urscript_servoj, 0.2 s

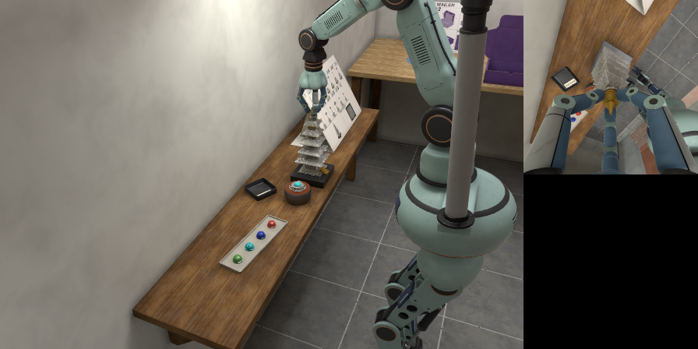R joints 18 17 106 2 52 161, 437 -140 277, 0 0 -100, -100 0 0, 20, tips 0 -18 146, 16 8 146, -15 8 146. Torso joints 309. Base. Camera -70 1236 961, 39 -74 -54, -90 -44 -5
servoj([0.3097, 0.2917, 1.8508, 0.0334, 0.9081, 2.8110])
rq_move(220)
set_thumb([0.000, -0.018, 0.146])
set_index([0.016, 0.008, 0.146])
set_middle([-0.015, 0.008, 0.146])
set_torso([0.309])
set_base([0.000, 0.000, 0.0000])

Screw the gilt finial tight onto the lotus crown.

servoj([0.3092, 0.2893, 1.8542, 0.0327, 0.9083, 2.9136])
rq_move(246)
set_thumb([0.000, -0.012, 0.143])
set_index([0.001, 0.008, 0.140])
set_middle([-0.007, -0.001, 0.141])
set_base([0.000, 0.000, -0.0001])
